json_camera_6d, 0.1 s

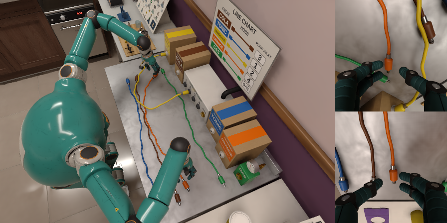R 68 291 916, 10 70 71, 90 -37 24, 30, tips 0 -24 145, 12 23 146, -12 23 147. L -95 -253 1275, 11 40 91, -82 -47 31, 30, tips 0 24 145, 12 -23 146, -12 -23 147. Base. Camera 995, 0 -55 -83
{"right": {"position": [0.068, 0.291, 0.916], "rotation": [-0.431, -0.613, 0.663, 0.897, -0.371, 0.240], "gripper": 0.030, "thumb": [0.000, -0.024, 0.145], "index": [0.012, 0.023, 0.146], "middle": [-0.012, 0.023, 0.147]}, "left": {"position": [-0.095, -0.253, 1.275], "rotation": [-0.555, 0.785, -0.277, -0.824, -0.472, 0.313], "gripper": 0.030, "thumb": [0.000, 0.024, 0.145], "index": [0.012, -0.023, 0.146], "middle": [-0.012, -0.023, 0.147]}, "base": [0.000, 0.000, 0.000]}

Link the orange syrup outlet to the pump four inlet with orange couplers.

{"right": {"position": [0.071, 0.297, 0.923], "rotation": [-0.438, -0.615, 0.655, 0.893, -0.380, 0.241], "gripper": 0.030, "thumb": [0.000, -0.025, 0.145], "index": [0.012, 0.023, 0.146], "middle": [-0.012, 0.023, 0.147]}, "left": {"position": [-0.091, -0.249, 1.283], "rotation": [-0.547, 0.789, -0.280, -0.829, -0.466, 0.309], "gripper": 0.030, "thumb": [0.000, 0.023, 0.145], "index": [0.012, -0.022, 0.146], "middle": [-0.012, -0.023, 0.147]}, "base": [0.000, 0.000, 0.000]}
